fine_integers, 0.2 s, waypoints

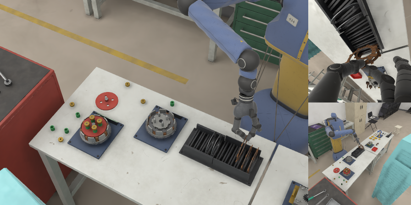R 822 169 199, 30 31 -90, -93 32 -20, 33, tips 0 4 170, 15 103 172, -15 14 175. Base. Camera 1785 642 1749, -42 -45 -79, -71 71 -3
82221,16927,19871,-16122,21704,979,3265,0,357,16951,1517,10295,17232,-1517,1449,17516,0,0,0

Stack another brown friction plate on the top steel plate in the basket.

82669,15632,24325,-16130,21733,970,1846,0,1505,16220,1517,10312,17224,-1517,-297,16739,-2,-3,-5
